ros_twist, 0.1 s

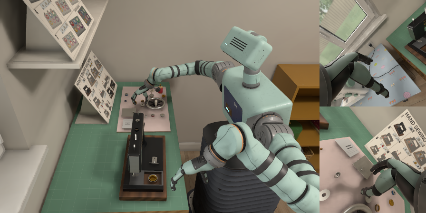R 466 -439 74, -1 0 -100, 100 -6 -1, 52, tips 13 7 104, 20 72 105, 6 72 105. L 413 362 343, 0 0 -100, -100 0 0, 81, tips 13 10 103, 18 -89 104, 3 -90 105. Base. Camera 604 809 966, -16 -79 -59, -98 18 3

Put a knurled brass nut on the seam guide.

right_twist: {linear: {x: 0.057, y: -0.166, z: -0.036}, angular: {x: -0.01, y: 0.01, z: -0.22}}
right_gripper: {position: 0.052}
right_thumb: {thumb_x: 0.000, thumb_y: 0.000, thumb_z: 0.000}
right_index: {index_x: 0.000, index_y: 0.000, index_z: 0.000}
right_middle: {middle_x: 0.000, middle_y: 0.000, middle_z: 0.000}
left_twist: {linear: {x: 0.000, y: 0.000, z: 0.000}, angular: {x: 0.00, y: 0.00, z: 0.00}}
left_gripper: {position: 0.081}
left_thumb: {thumb_x: 0.000, thumb_y: 0.000, thumb_z: 0.000}
left_index: {index_x: 0.000, index_y: 0.000, index_z: 0.000}
left_middle: {middle_x: 0.000, middle_y: 0.000, middle_z: 0.000}
cmd_vel: {linear: {x: 0.000, y: 0.000}, angular: {z: 0.00}}
